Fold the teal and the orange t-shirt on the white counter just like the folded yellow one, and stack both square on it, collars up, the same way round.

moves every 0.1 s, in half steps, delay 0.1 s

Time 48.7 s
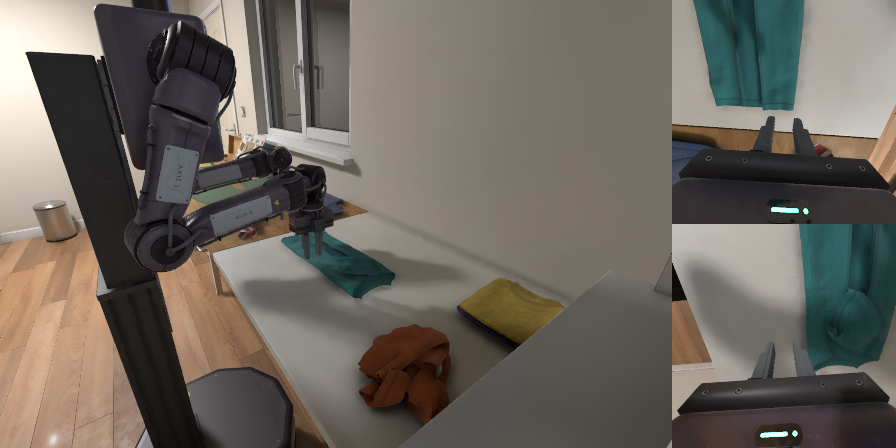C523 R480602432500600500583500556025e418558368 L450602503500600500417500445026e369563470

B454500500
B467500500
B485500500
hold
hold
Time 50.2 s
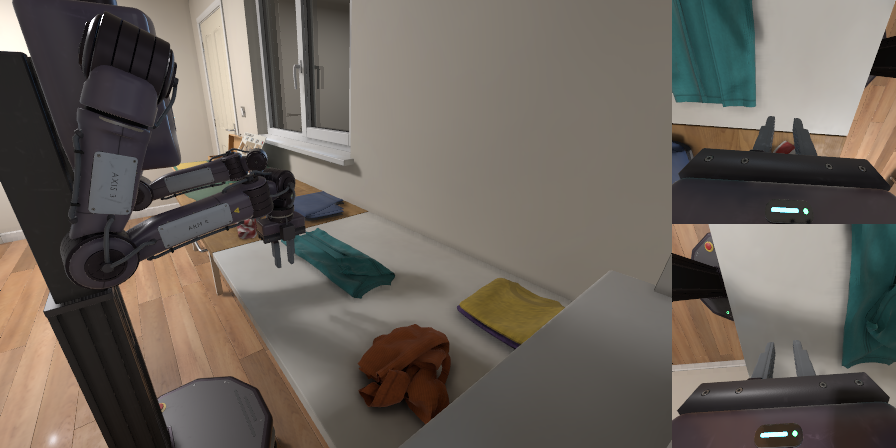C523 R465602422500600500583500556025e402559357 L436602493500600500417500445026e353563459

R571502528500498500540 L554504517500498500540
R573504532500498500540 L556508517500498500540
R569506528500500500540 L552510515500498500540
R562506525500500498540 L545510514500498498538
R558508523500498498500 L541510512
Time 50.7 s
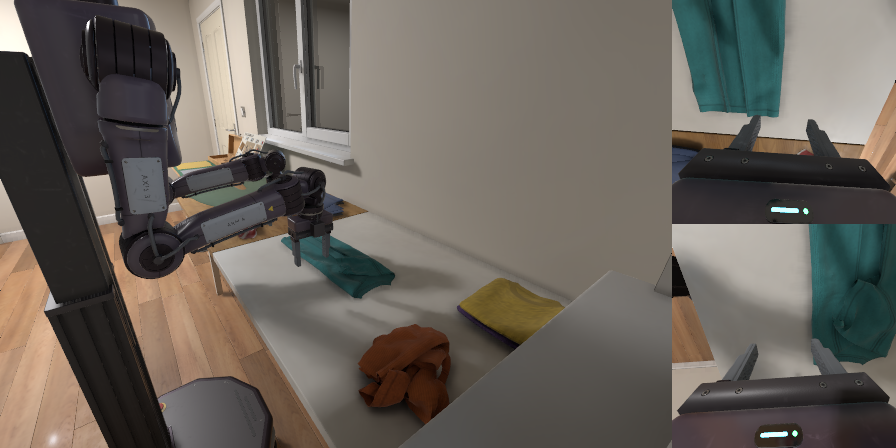C523 R484603429500600500583500556083e414563371 L450604498499600500418499443068e366563465

R556512521 L541514512
R556514521 L539516513
R554516521 L537518513500498500500
R550516520 L535520511
R548518518500498500500 L533520509
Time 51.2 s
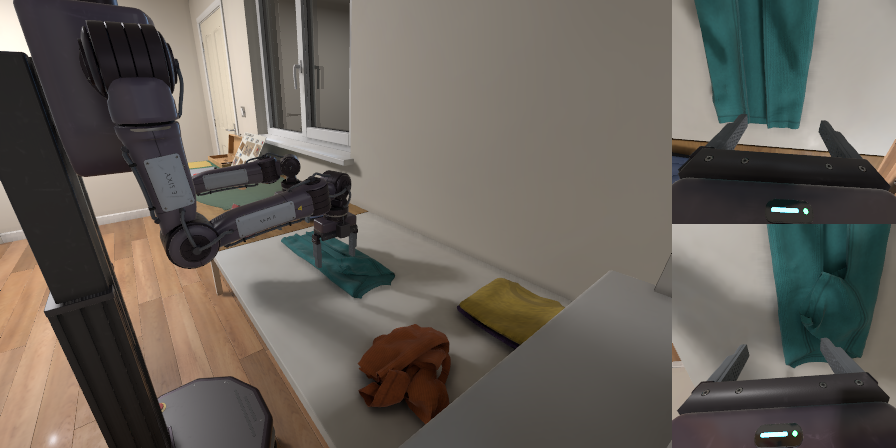C523 R500608436500600500582500557104e427563380 L461609501500600500418499443104e376562470

R544520518 L527520510500498498500
R542520516 L525522510
R539526515 L523528510
R535534515 L521536508
R533546513 L519542508
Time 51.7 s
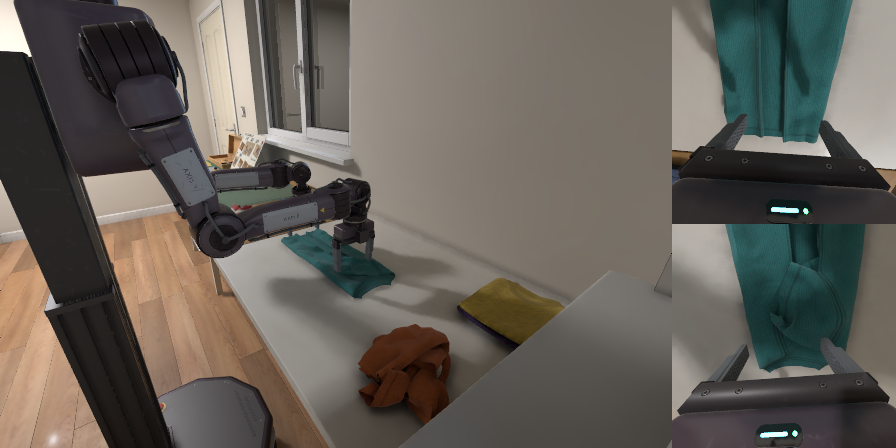C523 R512615440499600500582501558104e439561386 L469616504500600500419500442104e383559474

R531554511 L517544509
R519540506 L510532505
R504514502
hold
hold
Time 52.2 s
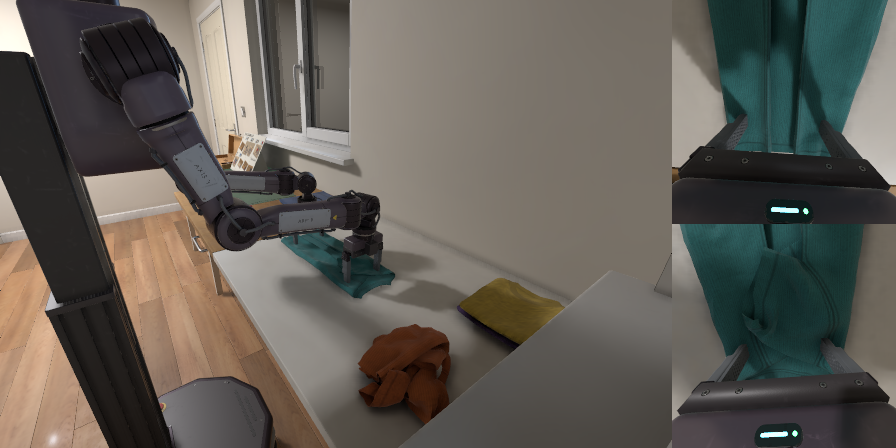C523 R518624442500600500582501558104e446558388 L473624505500600500419500442104e387557477

hold
hold
hold
L498500500
R498500500 L498500498
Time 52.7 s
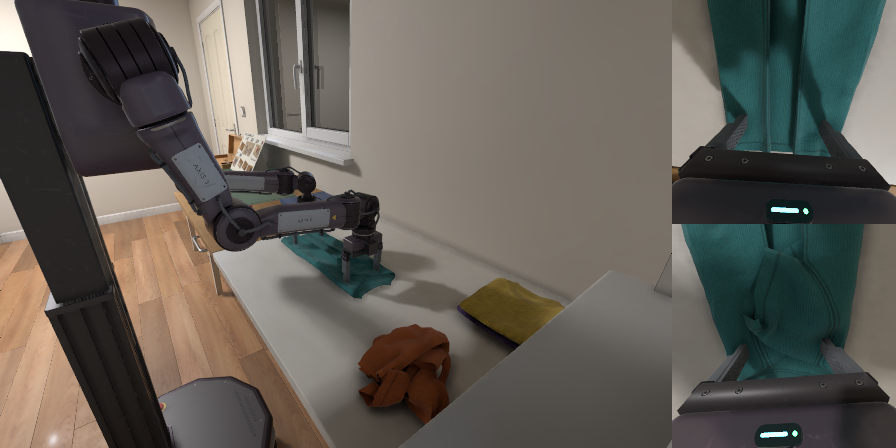C523 R518624442500600500582500558104e446558388 L473624505500600500419500442104e387557477

L498500498
R498500498
R498502498 L498500500
hold
R498500500
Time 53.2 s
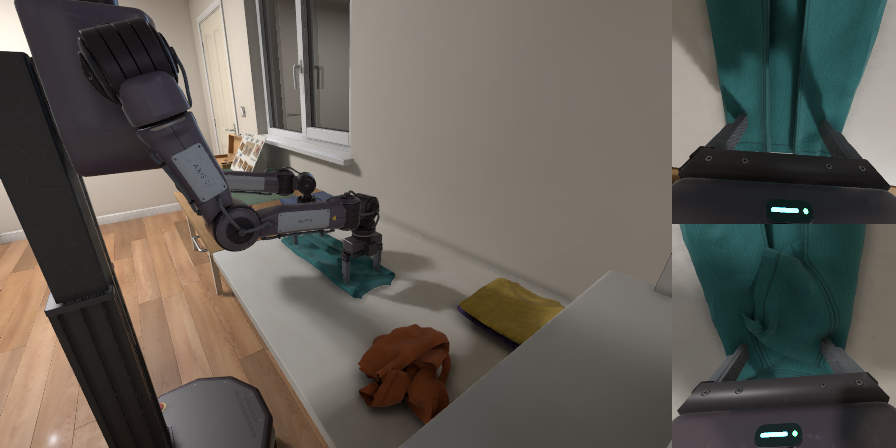C523 R518625442500600500582500558104e446558388 L473625505500600500419500442104e387557477

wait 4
R496500496500502500500 L500500502502502500500
R489500493500506500500 L507500505502508500500
R483500491500510500500 L511500509500512500500
R479500490500514500500 L513500511500514500500
R477502490500516500500 L513500511500514500500
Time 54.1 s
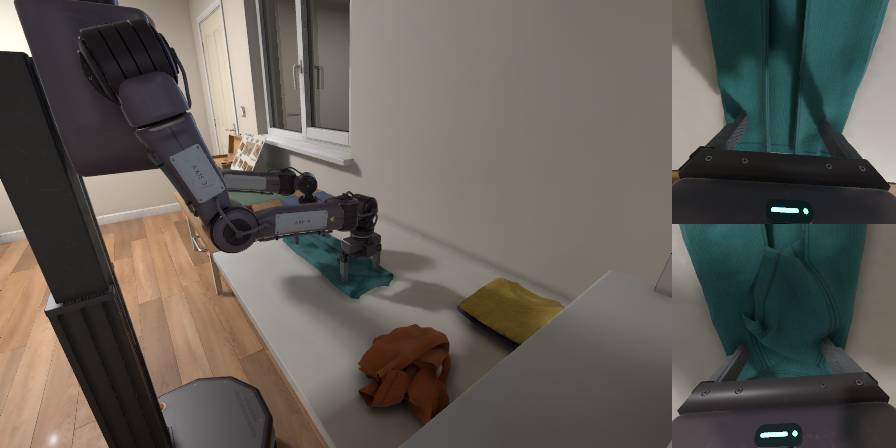C523 R516625441500600500584500554104e444559387 L474625507500600500416500446104e389556478

R475504490500516500500 L513500513500516500500
R473504492500518500500 L513504513500518500500
R471504493500518500500 L515504515500518500500
R467502491500520500500 L517502515500520500500
R465504491500520500500 L517502513500520500500
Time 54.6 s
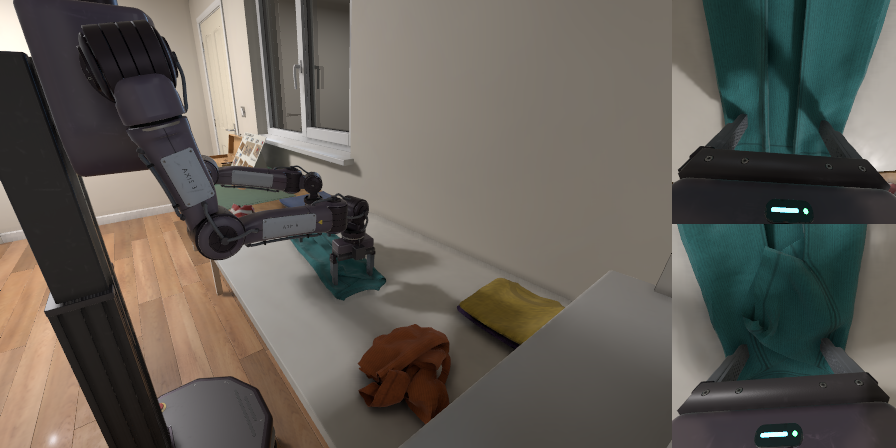C523 R510625439500600500592499540104e438561384 L479625510500600500408500460104e395553482

R461504493500520500500 L517502511500520500500
R459504494500522502500 L517502511500522500500
R457504494500522502500 L517502509500524500500
R455504494498524500500 L517502509500524500500
R451504494498524500500 L517502507500524500500
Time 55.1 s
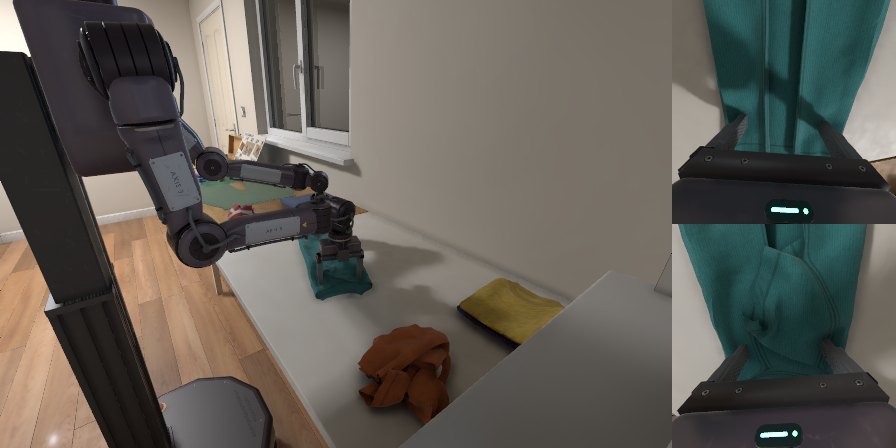C523 R500625438500600501598500521104e430563379 L484625513500600500402500480104e402547487

R449504496500524500500 L516502505500524500500
R449504496500524500500 L516500501500524500500
R448504499500526500500 L514502499500524500500
R446504499500526502500 L514502497500526500500
R446504501498526502500 L512502495500526500500
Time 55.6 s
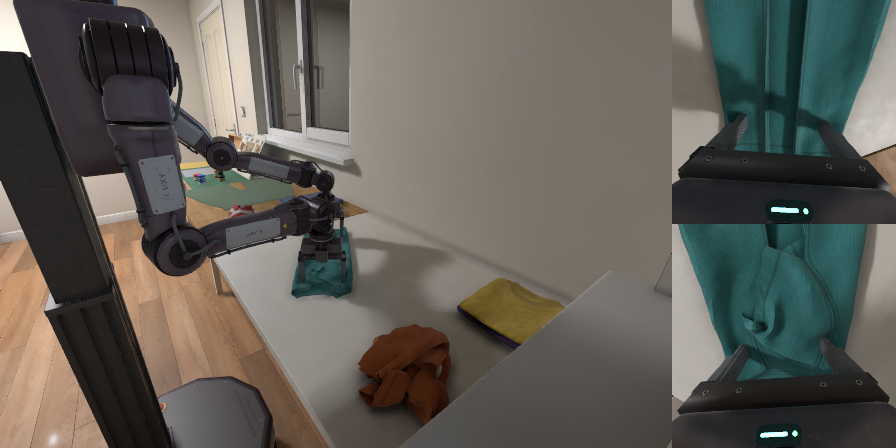C523 R487625437501600501600499497103e423563373 L490625515500600500400500502104e409540490

R444504503498526500500 L511502493500526500500
R444504503500526500500 L511500491500526500500
R458504502500518500500 L507500491500520500500
R480504498
hold
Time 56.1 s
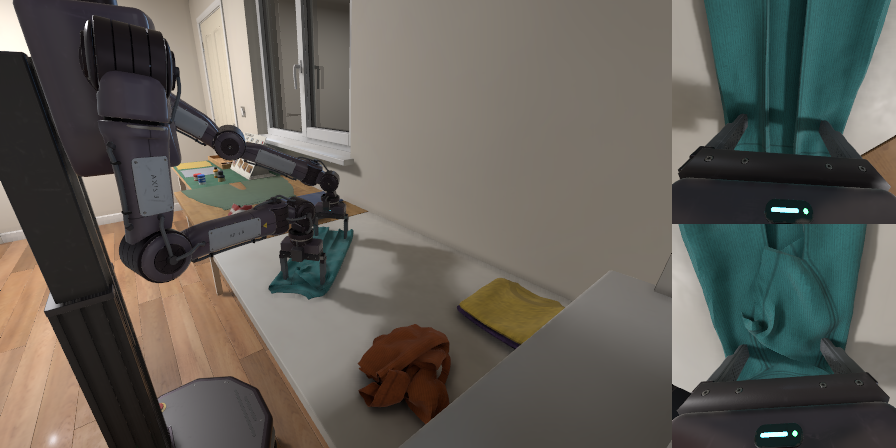C523 R474625438501600501597499475104e418563367 L494625514500600500403500525104e416532491

hold
hold
R494504499500502500500
R476504502498510502500 L497502490500510500500
R454502506498520502500 L501502484500520500500
R444502507498524500500 L502500480500524500500
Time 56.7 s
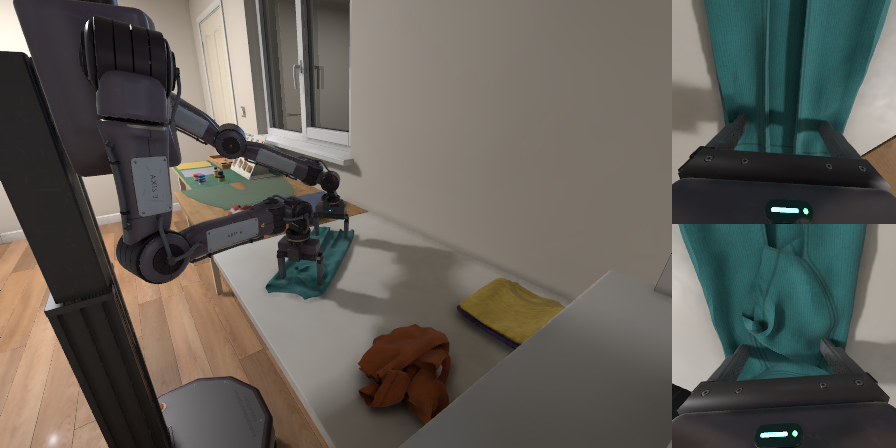C523 R472625438500600500596500471104e418563366 L494625513500600500404500529104e417531491

R444504507500526500500 L502500480500524500500
R445504509500524502500 L502500478500524500500
R445502509500524502500 L500500476500526500500
R447502509498524500500 L498502476500524500500
R449504509498524500500 L498500474500524500500
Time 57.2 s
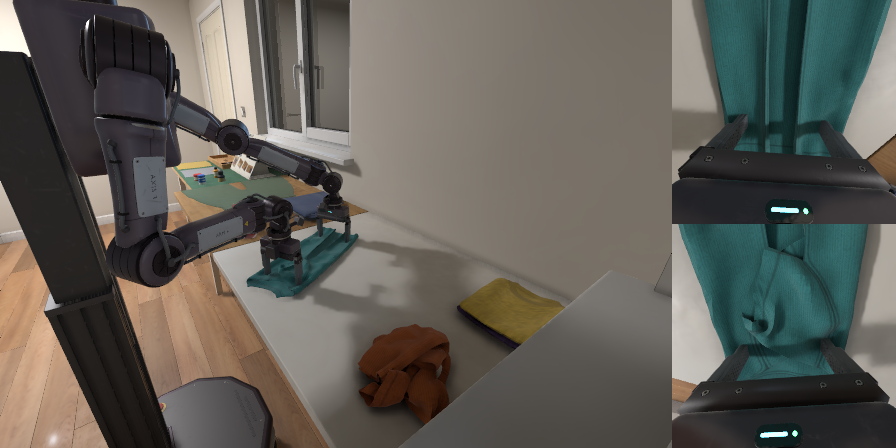C523 R457625441500600500587500450104e417562362 L496625508500600500413500550104e420528489

R451502510500522500500 L496500472500524500500
R451502510500522500500 L495502470500522500500
R453504510500520500500 L493502470500520500500
R455502510500520502500 L491502471500520500500
R459502510500520502500 L489502471500520500500
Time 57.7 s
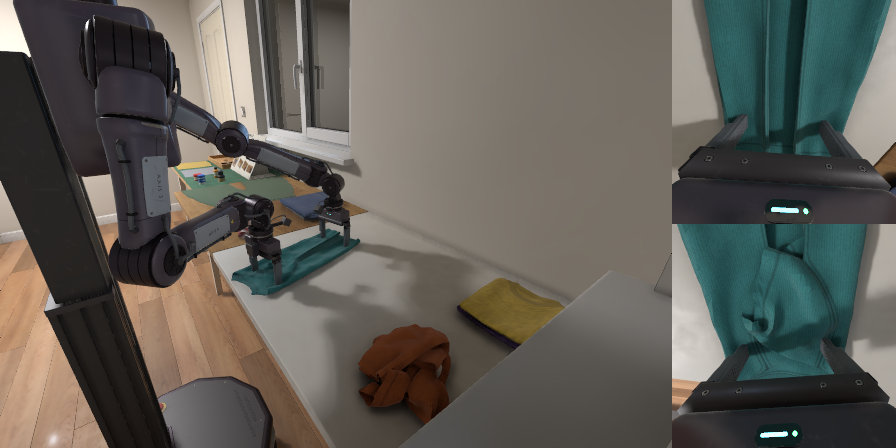C523 R445625444500600500574500433104e420562360 L497625502500600501426500567104e419530487

R461504510498518500500 L489502471500518500500
R463502507498516500500 L490502473498516502500
R466502507500516500500 L490502473498516502500
R468502507500514500500 L490502473500514500500
R470502505500512500500 L490502475500512500500
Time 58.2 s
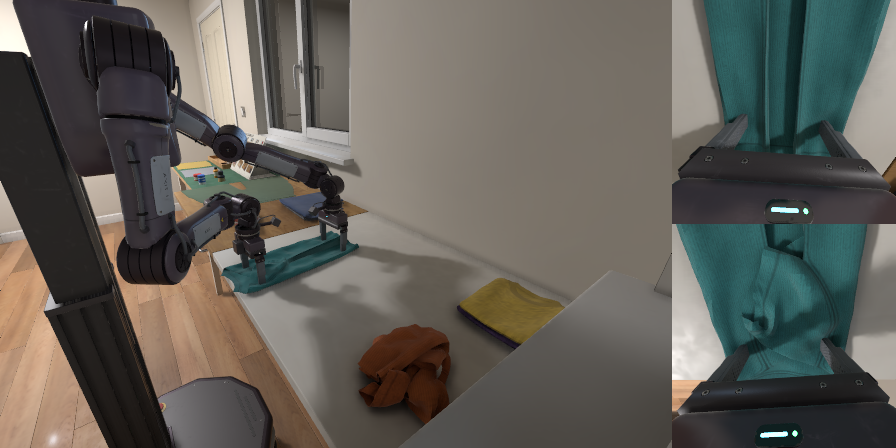C523 R435625447500600500562500421104e422562362 L496625495500600500438500579104e417533486

R476502502500510500500 L488502477500510500500
R482502498500506500500 L486502481500506500500
R485502493 L485502487
R487502493 L485502489
R489504493 L487504491
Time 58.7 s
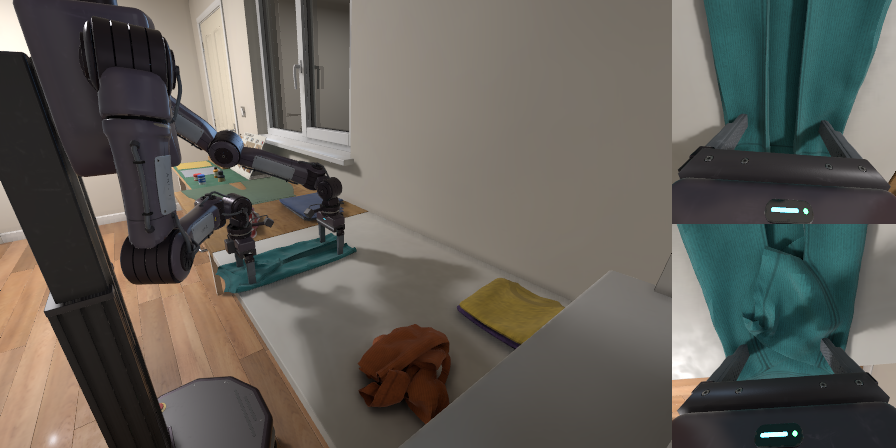C523 R429625447500600500555500417104e422563362 L494625490501600500444500583104e414537486

R491502493 L487504493
hold
R498504496 L492502497
L494502497500500502500
hold
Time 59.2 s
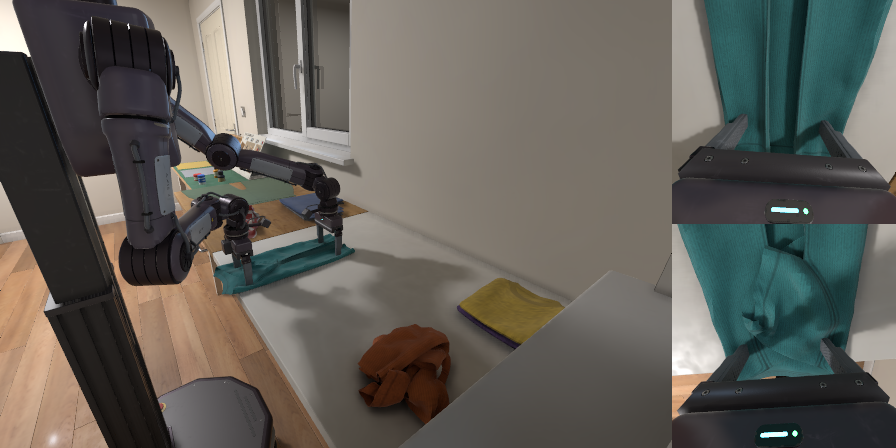C523 R427625446500600500555500417104e422562361 L492625489501600500444500583104e412539486

hold
L494502499500500500500
hold
R498502496 L494504497
R493502495 L490502495
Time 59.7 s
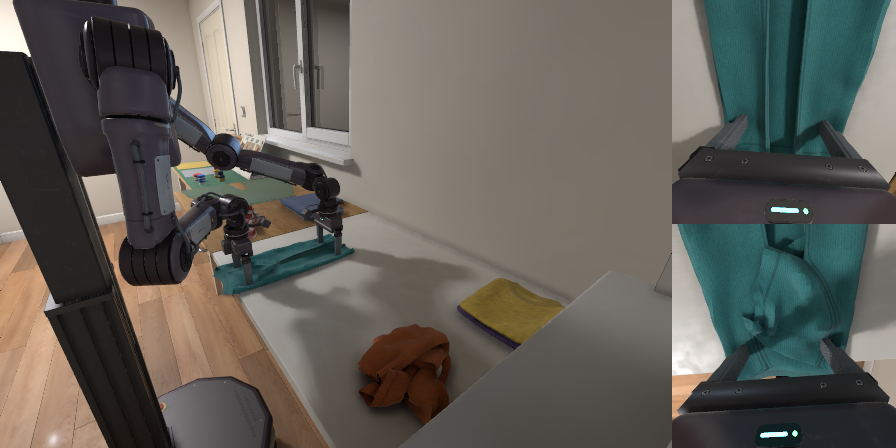C523 R427625446500600500555500417104e422562361 L492625489500600500445500583104e412539486

R489502493 L485502491
R487502491 L485502491
R489502491 L485502491
R489502491 L485504491
R491502493 L487502491
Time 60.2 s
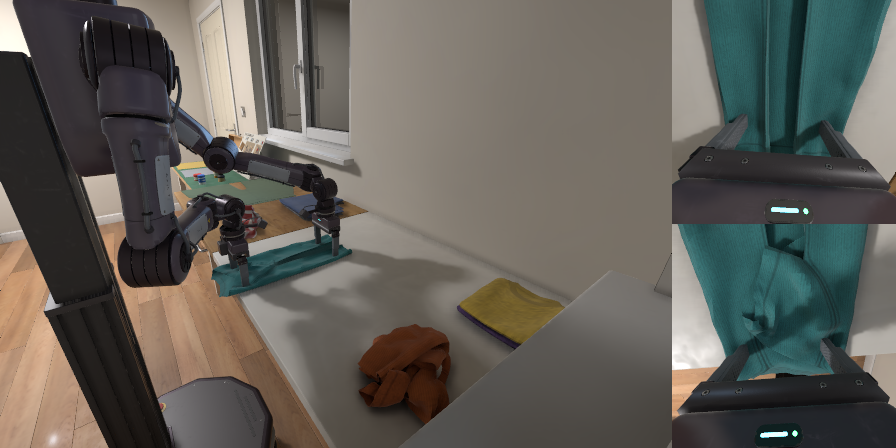C523 R425625445500600500555500417104e423562360 L490625487500600500445500583104e409541486

R493502495 L490502495
hold
R500502498
hold
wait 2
R504472498500498500490 L496474498500498500490
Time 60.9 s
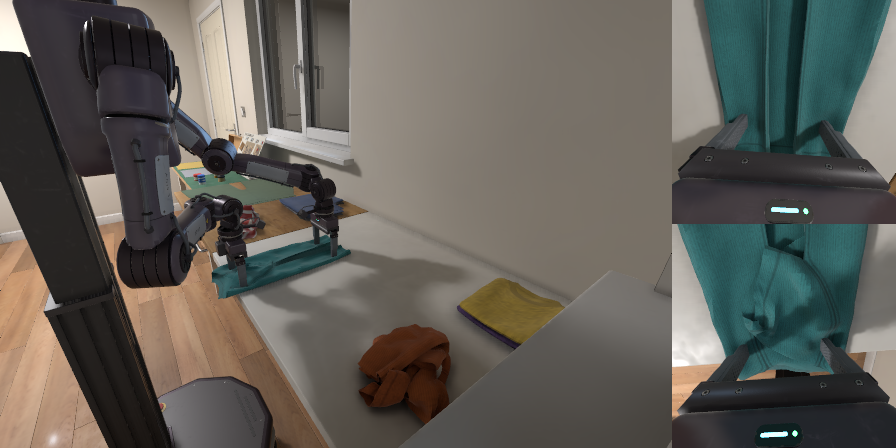C523 R424625444500600500555500417104e423562359 L489625487500600500445500583104e408542486

R508446497500492500490 L496448500500494500490
R516456495500482500490 L498452504500488500490
R523480490498476500460 L496470504500484502500
R535492485500472500460 L495484507500480502500
R545496482500468500460 L497492508500476500460
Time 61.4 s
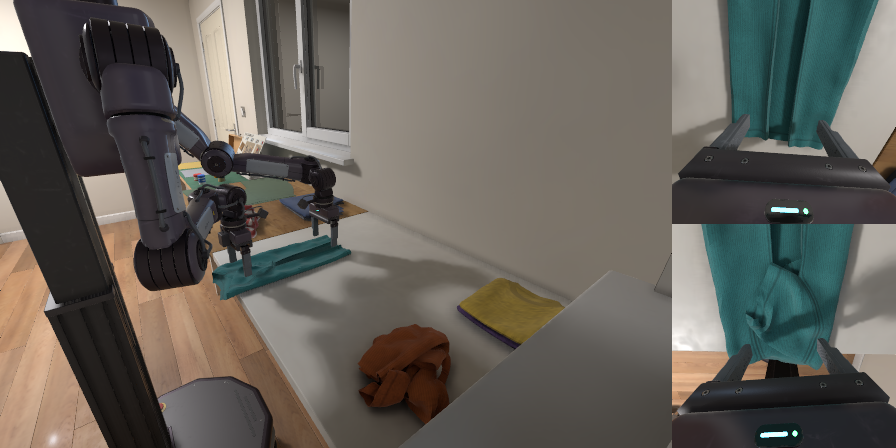C523 R428617443500600500567500426094e430561358 L488616488500600500437500577094e407544486

R556498477500468500460 L495496509500472500460
R564500476500468500463 L495494510500472500466
R564500480500468498500 L497494512500474500500
R563498486500468498500 L495496514500472500500
R560498495500468500500 L493498515500472500500
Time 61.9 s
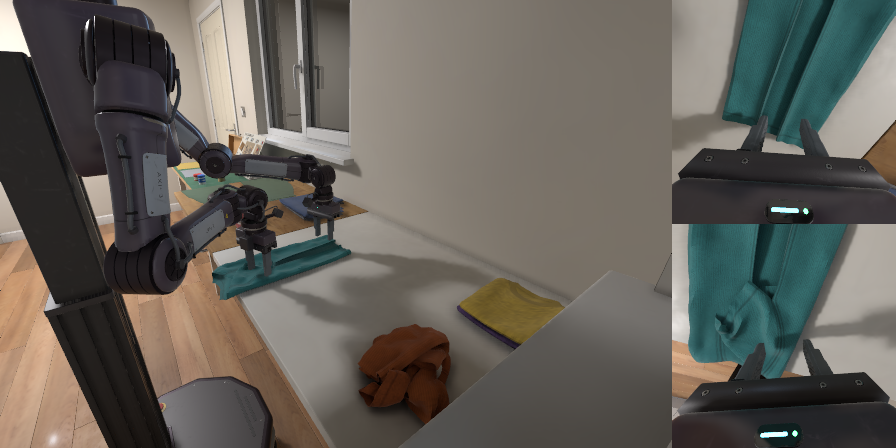C523 R445617437500600500586500449054e424560352 L488615491499600500419500559046e406545485

R552498501500468500500 L493498517500472500500
R547498510500468500500 L495496516502472500500
R547498514500468500500 L495496516502474500500
R548496518502468498500 L493498517500474500500
R548496522502468498500 L493498517500472500500
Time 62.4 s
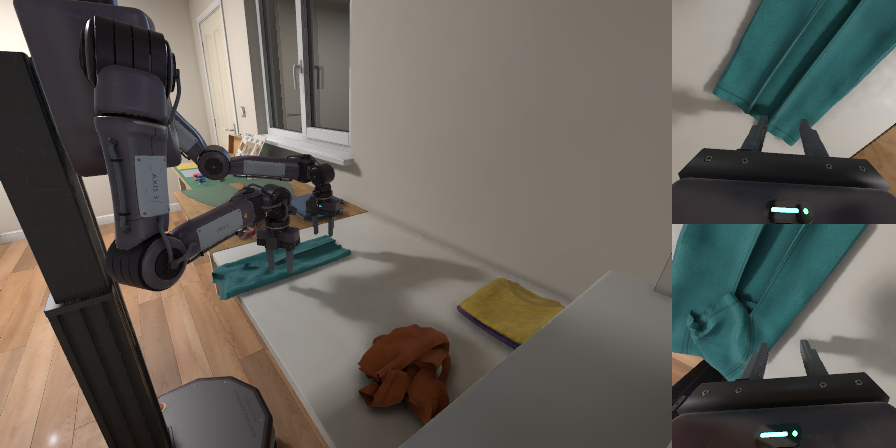C523 R460616439499600499598501478046e420562358 L487615496499600500407499536046e404546485

R550498524500468500500 L495496514500472500500
R550498524500468500500 L495496514500474500500
R550498526500468500500 L495498514500474500500
R551498528500468500500 L495498514500472500500
R551496528502470498500 L497498512500472500500
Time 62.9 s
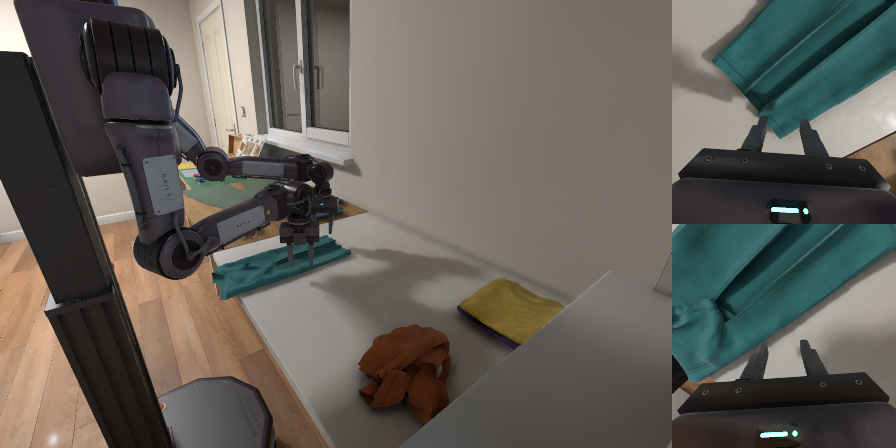C523 R474616445499600499600501509046e423563370 L486615500499600500400499510046e403547484

R549496530502470498500 L497498510500472500500
R549498532500472500500 L497498510500474502500
R547498536500476502500 L497500512500474504500
R544498544500480502500 L497500514500472504500
R543498550498484502500 L497500512500472502500
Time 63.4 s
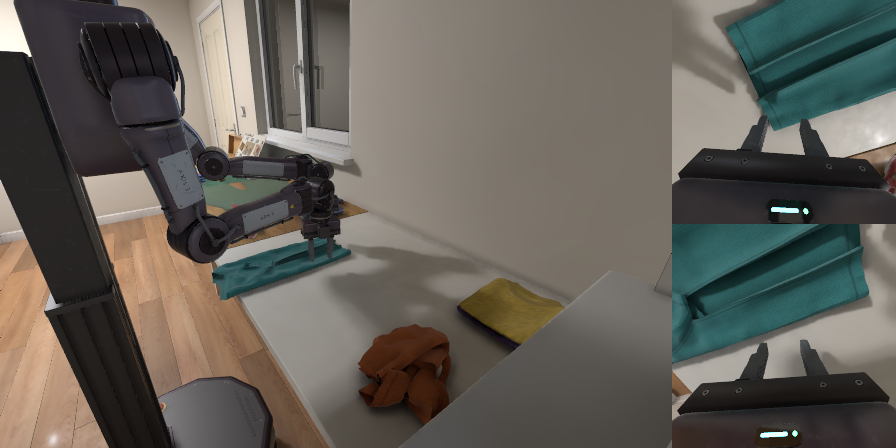C523 R488616454498600499594502535046e431562383 L486615504497600499401497483046e403547484

R541498557498484502500 L497502510500474502500
R540498561498484502500 L497502510498474502500
R537498557498486502500 L497502510498472502500
R533498553500486504500 L497504508500472504500
R530498544500486504500 L496504504500474504500
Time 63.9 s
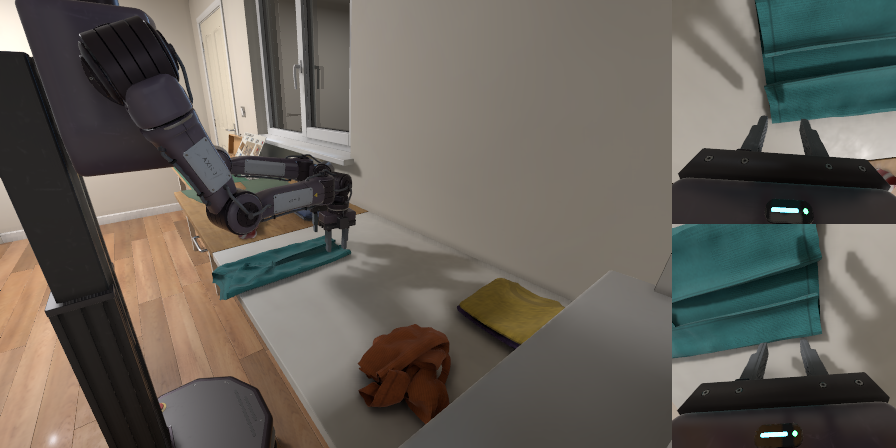C523 R500616470496600496587506548046e444555400 L486616507495600497409494458046e404546485

R527502534500486502500 L498508500500476502500
R522524520 L498524500500484502500
R515542513500498500500 L498536498500492500500
R509530505 L496526498
R502508500
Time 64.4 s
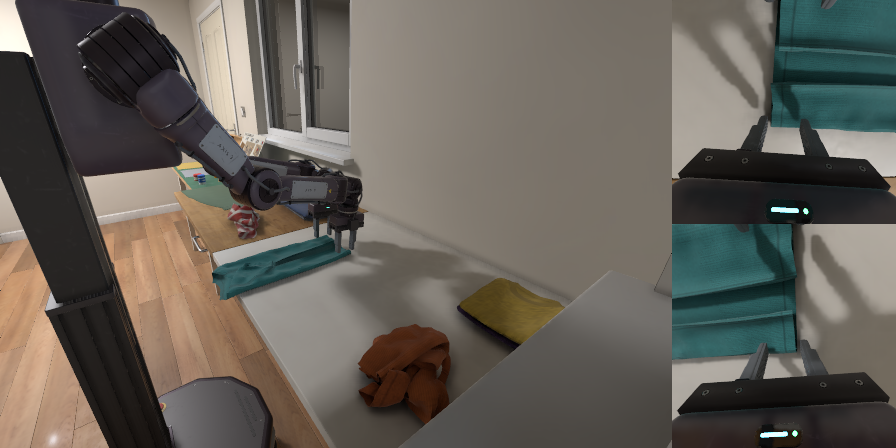C523 R506622478493600495583508555046e453546411 L486622508494600496417493444046e406545486

hold
hold
hold
hold
hold
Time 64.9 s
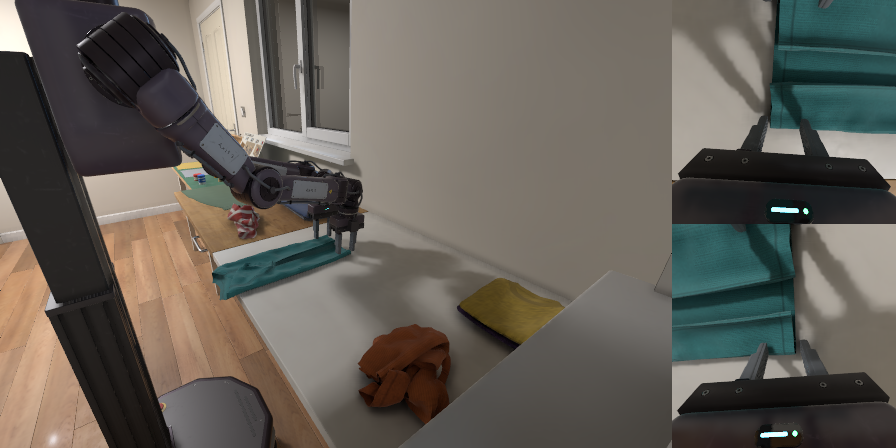C523 R506623478494600496583508555046e454545412 L486623508494600496417493445046e405545486

R498496496
hold
R498498496
L496498496
hold
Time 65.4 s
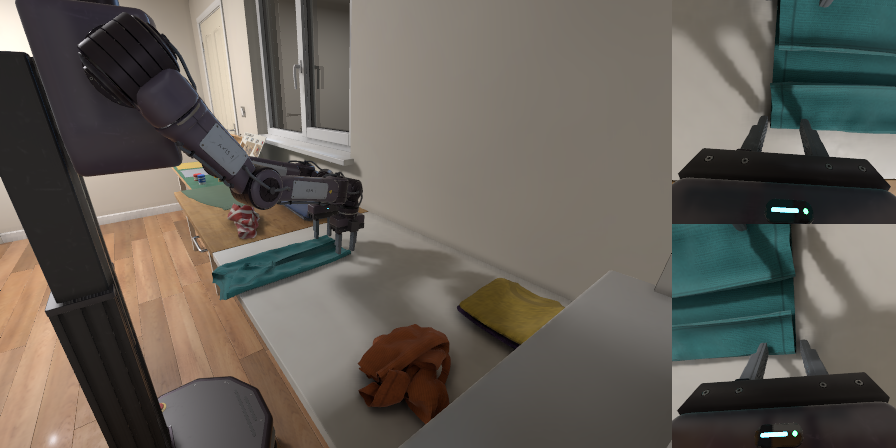C523 R507623477494600496583507555046e454545411 L486623508494600496417493445046e406545486

R498500498
R498502498 L496500498
R498504498 L496504498
R496506496 L496506498
R496506496 L498504498
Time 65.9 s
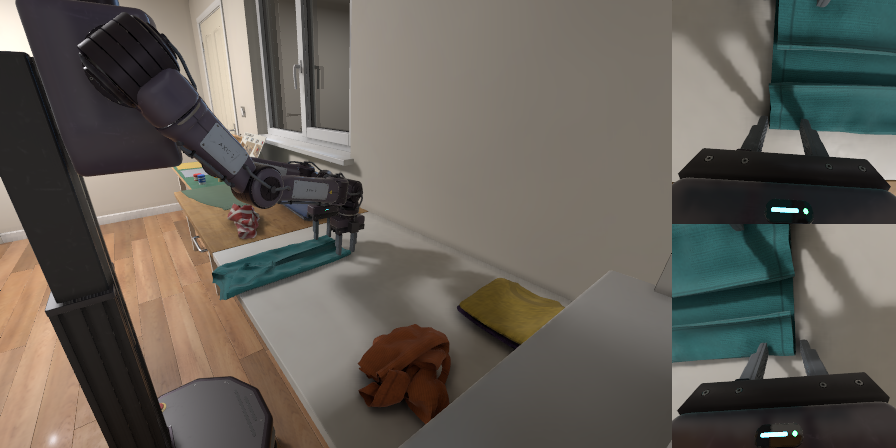C523 R507624478494600496583507555046e454545412 L486624508494600496417493445046e405545486

R498506496 L498502498
R498504498 L498502498
R498504498 L498504498
R498504496 L496506498
R496504496 L496506498
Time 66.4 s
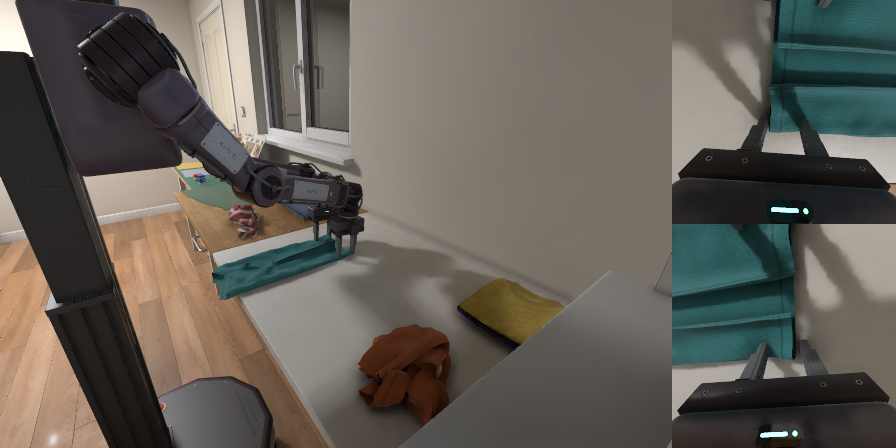C523 R507626478494600496583507555046e455545412 L486625508494600496417493445046e406544486

R496504496 L498504498
R496506496 L498504498
L496504498
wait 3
R496506496500500500497 L496506498500500500497
R493504495 L494506497
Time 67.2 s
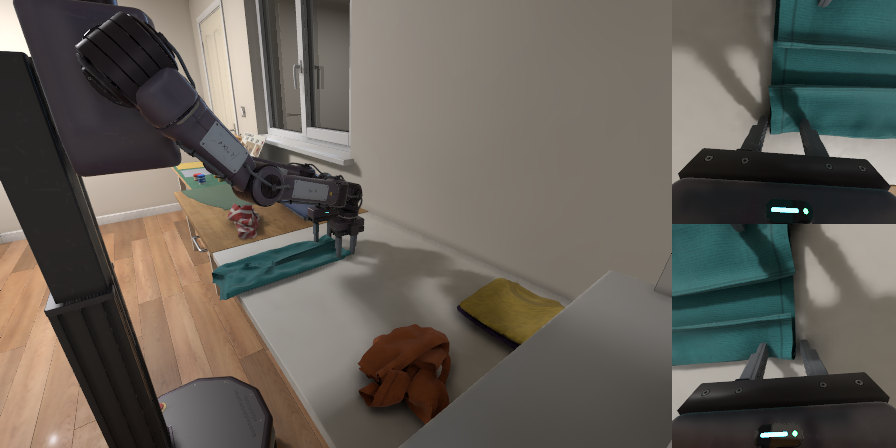C523 R507626478494600496583507555046e455544412 L486626508494600496417493445046e407544486

hold
L494504497500500502497
R493504495500500500497 L491504495
L491506495500500500497
R493504495500500500497
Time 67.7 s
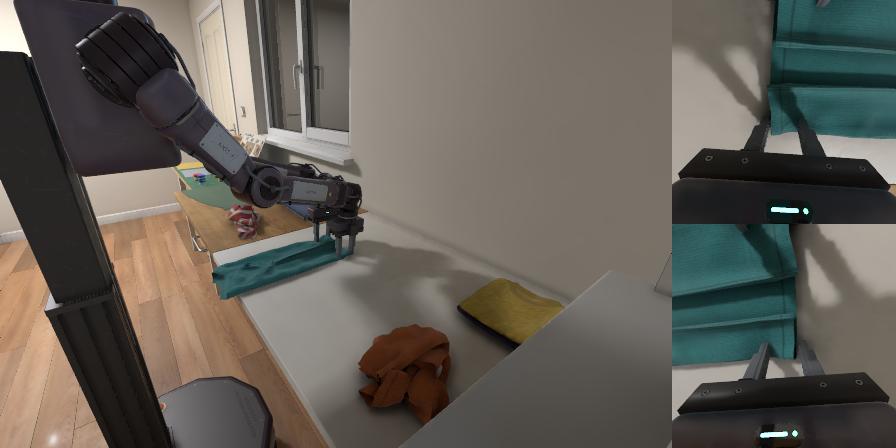C523 R506626477494600496583507555040e454545412 L485626507494600496417493445041e406544486

L492504497500500500497
R495506494500500500497 L492504497
R495506494 L494506497500500500497
R495504494500500500497
R493506493 L494504497500500500497
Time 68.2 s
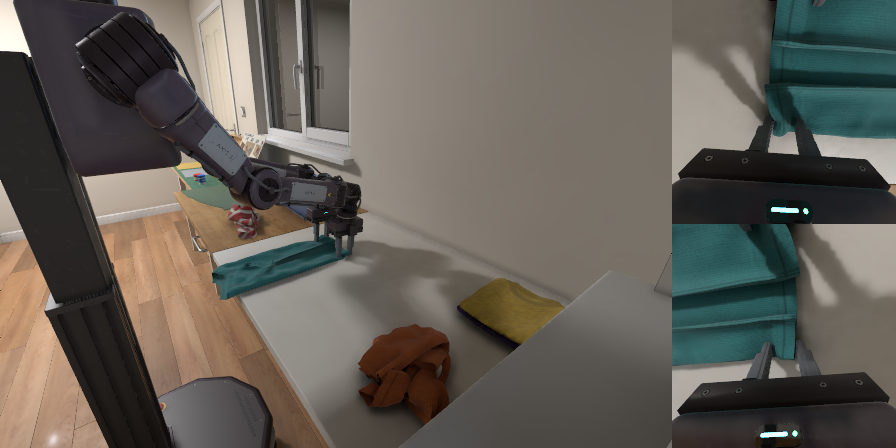C523 R505626477494600496583507555034e454546411 L485626507494600496417493445032e406545486

R495506494500500500497 L491504495
R495506494 L494506497500500498497
R495506494500500498497 L494506497
L494506497500500500497
R495506494500500500497 L494506497
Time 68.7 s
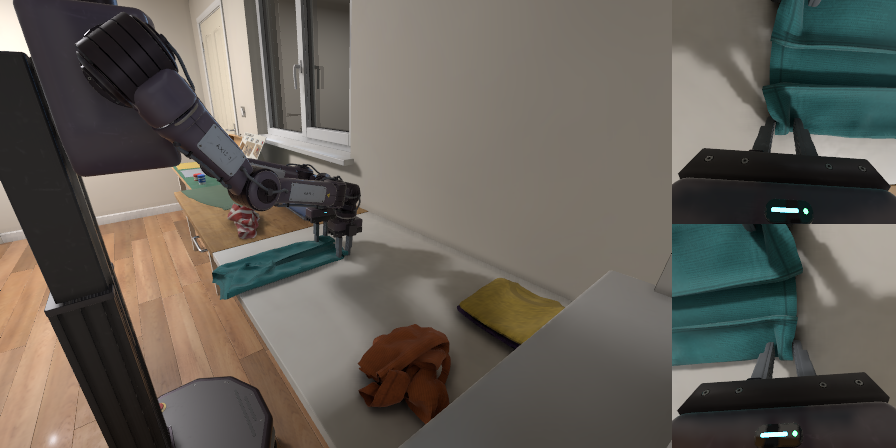C523 R505626476494600496583507555026e453546411 L484626506494600496417493445026e404546486

R493506493 L494506497500500500497
R495506494500500500497 L492506497
R495506494 L492506497502500500497
R495506494498500500497
R495506492 L494506497500500500497
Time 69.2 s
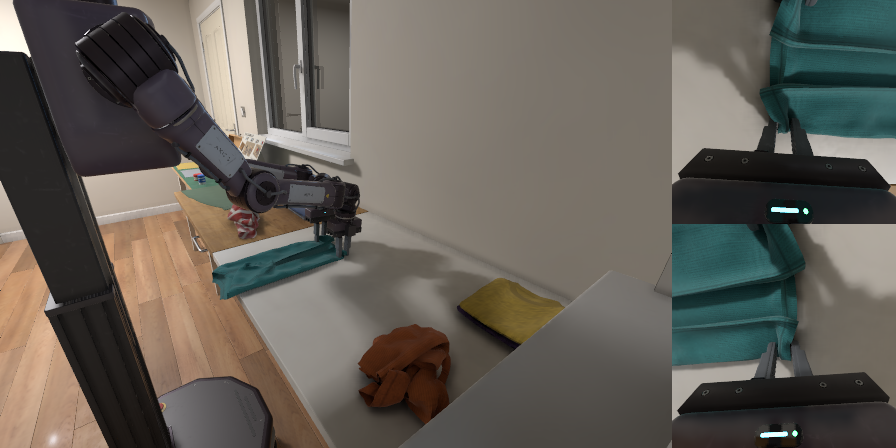C523 R504626476494600496583507555020e452547410 L483626506494600496417493445019e404546485

R495506494500500500497 L491506495
L491506495500500500497
R495506492500500498497
R493506493 L494506497500500502497
R493506493500500500497
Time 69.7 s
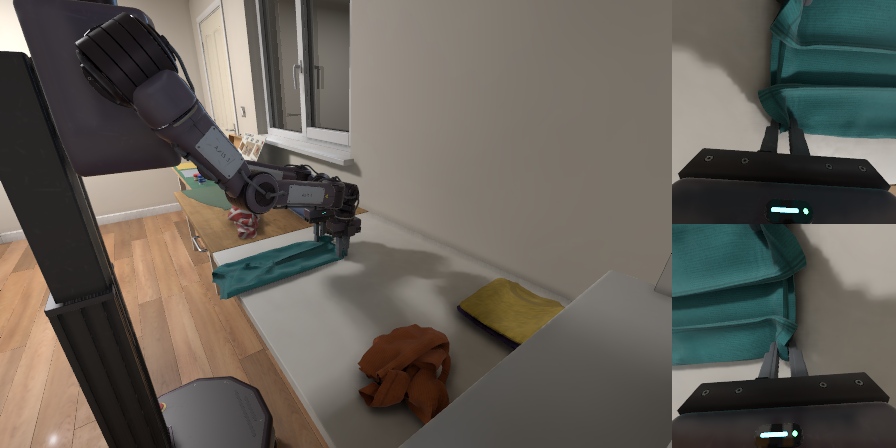C523 R503626476494600496583507555013e452548409 L483626506494600496417493445013e403547485

L494506497500500500497
R495506494498500500497 L492504497
L492504497
R495506494 L492506497
R493506493
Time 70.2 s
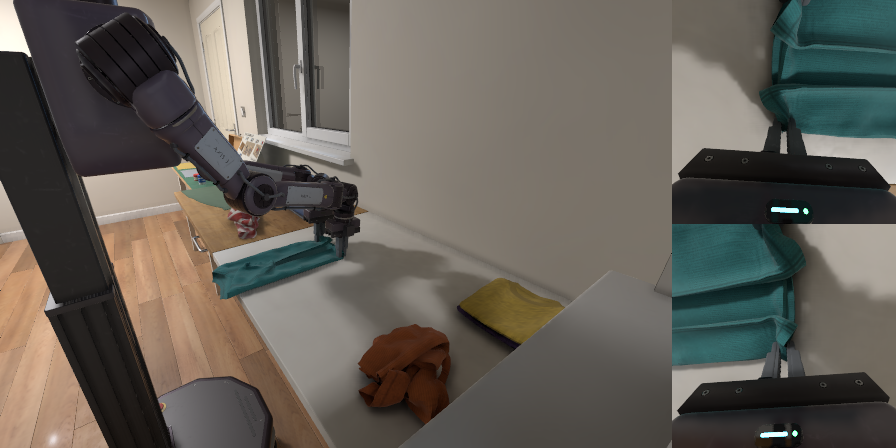C523 R503626475494600496583507555008e451548409 L482626505494600496417493445008e402548484

L491506495
hold
L494506497
hold
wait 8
R489488491502498498497 L487488493502500498497
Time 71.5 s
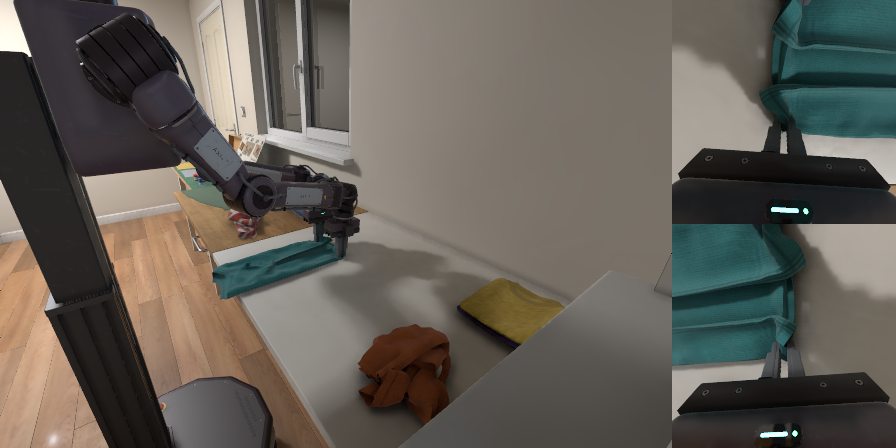C523 R503626475494600496583507555008e451549408 L482626505494600496417493445008e402548484

R483470485506498495500 L481468488504500496500
R478458484505500493500 L478458484503498494500
R476456482505500493500 L476456482505500493500
R478460482505500491500 L476458484505500493500
R478462484505500491500 L477460486505500491500
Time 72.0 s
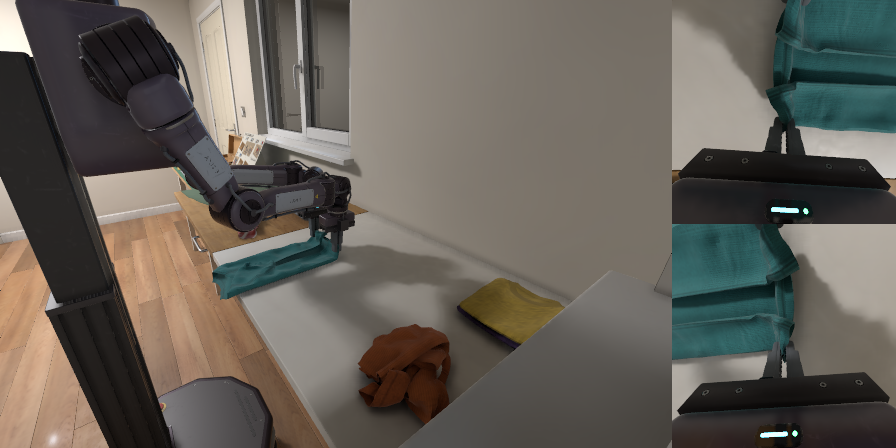C523 R498618472499600500583501556006e444555400 L478618502498600499417498445006e393555479

R476460484505500491506 L476460484505500491500
R474460482505500491500 L474460482505500491506
R472460480505500491500 L472460480507500491500
R472460478507500489500 L470460481507500491500
R472460478507500489500 L470460479507500489500
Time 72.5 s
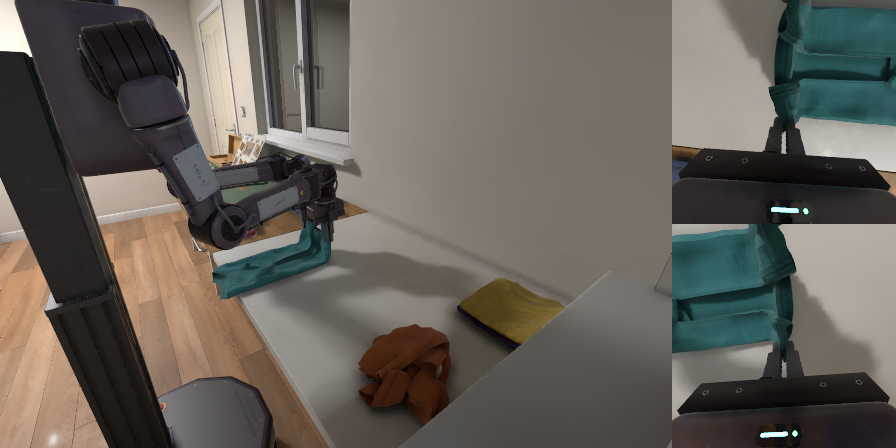C523 R492607468507600505583491555006e437560390 L471607498507600505417509445006e382560473

R470462477507500489500 L470462479507500489500
R468464477507500489500 L468464479509500489500
R468464477509500487500 L468466479509500487500
R466466477509500487500 L466468477507500487500
R466470477509500487500 L464468477507500487500
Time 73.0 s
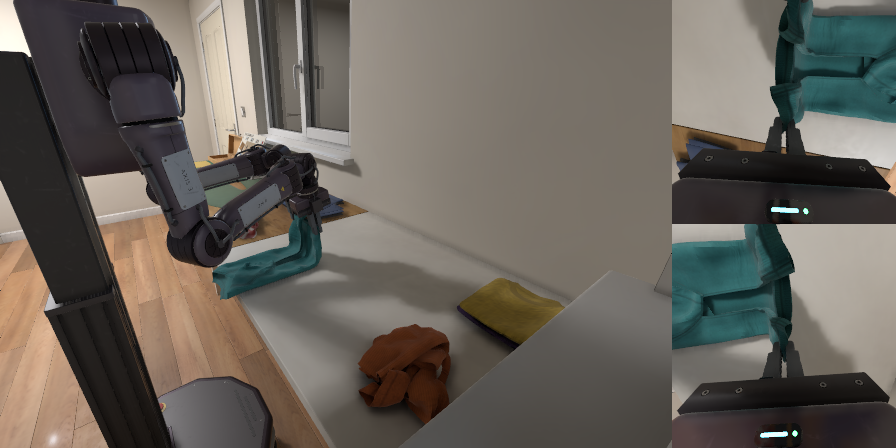C523 R484597462518597512581478554006e434563376 L463597492518598512419522446006e368563470

R466472475509500487500 L464472475509500487500
R464474475509500487500 L466476475509500487500
R464478475509500487500 L464478475509500487500
R464482475509500487500 L464482475509500487500
R462486477509500487500 L464486475509500487500
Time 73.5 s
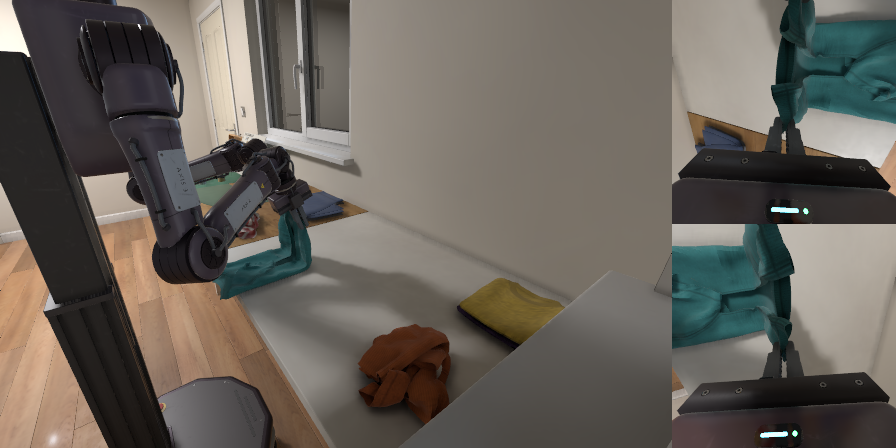C523 R474589455531593521577463552006e439560358 L453589486530593520422536448006e352562475

R462490477509500487500 L463490473509500487500
R462494477509500487500 L465494473509500485500
R462498475509498487500 L465498473509500485500
R462502477509498487500 L463502473509502487500
R464506477509500489500 L466506475507502487500e552424610
